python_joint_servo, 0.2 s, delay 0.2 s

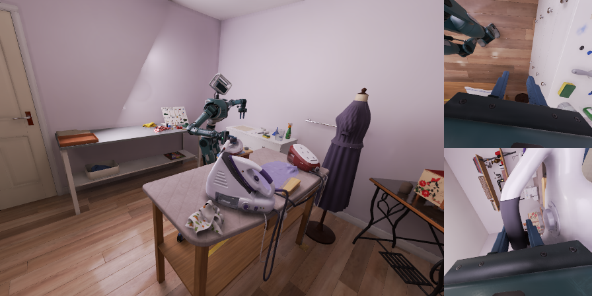R joints 143 132 -134 99 24 -6 -57, 406 -679 1111, 91 -41 2, 1 -1 -100, 34. L joints 117 88 -100 138 102 -102 10, 280 328 1119, 1 2 -100, 65 76 3, 38. Torso joints 479. Base. Camera 668 -2052 1536, -24 91 -34, 96 28 8
right.servo_j([2.503, 2.306, -2.337, 1.731, 0.418, -0.104, -0.989])
right.gripper.move(0.034)
left.servo_j([2.050, 1.543, -1.744, 2.408, 1.784, -1.774, 0.177])
left.gripper.move(0.038)
torso.move(0.479)
base.move(0.000, 0.000, 0.000)

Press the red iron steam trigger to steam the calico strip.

right.servo_j([2.497, 2.305, -2.329, 1.739, 0.419, -0.109, -0.985])
right.gripper.move(0.024)
left.servo_j([2.050, 1.547, -1.744, 2.409, 1.784, -1.774, 0.174])
